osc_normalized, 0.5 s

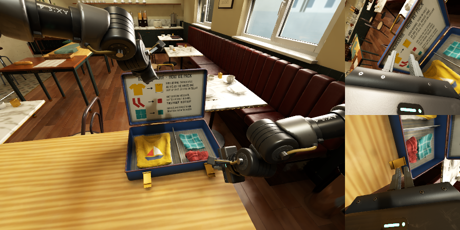R 504 -143 138, 53 24 -81, 80 19 58, 9. L 728 138 421, 85 -4 -53, -48 -49 -73, 34. Base. Head 4 36. Camera 137 7 637, 81 6 -59, 7 -100 0

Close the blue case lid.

[-0.115, -0.044, -0.131, 0.039, -0.064, 0.009, 0.88, 0.333, -0.079, 0.085, 0.265, -0.144, -0.243, 0.44, 0.000, 0.000, 0.000, 0.000, 0.000]
